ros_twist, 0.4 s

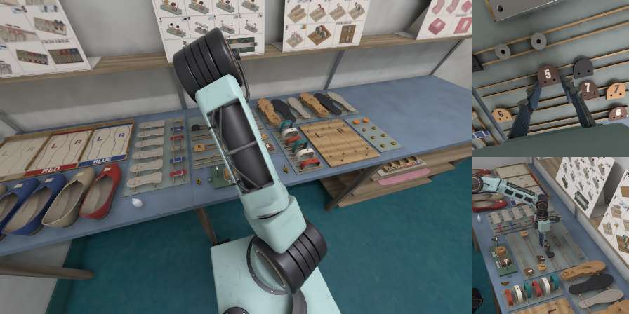R 594 0 32, 0 0 -100, 1 -100 0, 49. Base. Camera -5 116 552, 62 -16 -77, -25 -97 0

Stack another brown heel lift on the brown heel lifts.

twist: {linear: {x: -0.111, y: -0.022, z: 0.088}, angular: {x: 0.00, y: 0.00, z: 0.00}}
gripper: {position: 0.038}
cmd_vel: {linear: {x: 0.000, y: 0.000}, angular: {z: 0.000}}
